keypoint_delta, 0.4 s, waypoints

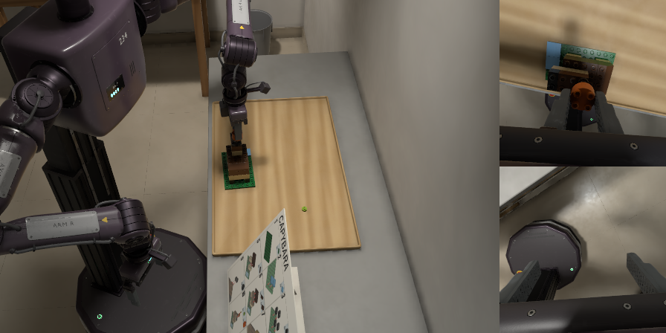R -280 1158 701, 0 100 0, -37 0 -93, 110. L -65 1104 1171, 0 100 0, 19 0 -98, 30. Base. Camera 1286, -2 73 68, 100 3 0

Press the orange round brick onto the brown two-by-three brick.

R499500500502501500503501500 L494511526494499530505499470 B500500500
